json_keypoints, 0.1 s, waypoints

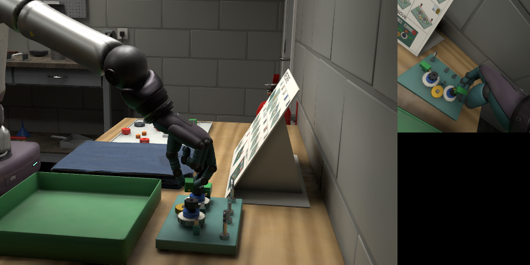R 625 -256 115, -1 0 -100, 100 8 -1, 12, tips 14 33 124, 24 58 126, 6 60 125, -10 43 56, -22 42 51. Base. Camera 735 -1097 412, -11 97 -24, 99 12 2
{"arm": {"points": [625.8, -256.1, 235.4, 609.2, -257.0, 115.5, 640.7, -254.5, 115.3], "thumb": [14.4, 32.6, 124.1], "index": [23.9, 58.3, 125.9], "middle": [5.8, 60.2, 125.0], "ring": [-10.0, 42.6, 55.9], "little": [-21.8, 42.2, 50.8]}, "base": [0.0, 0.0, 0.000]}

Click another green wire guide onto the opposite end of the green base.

{"arm": {"points": [646.0, -293.1, 201.4, 635.5, -293.4, 81.4, 655.5, -293.8, 81.4], "thumb": [15.7, 44.3, 120.7], "index": [22.6, 51.5, 123.7], "middle": [5.6, 55.6, 123.2], "ring": [-10.1, 42.8, 55.7], "little": [-21.4, 42.2, 50.7]}, "base": [-0.2, -0.4, 0.000]}
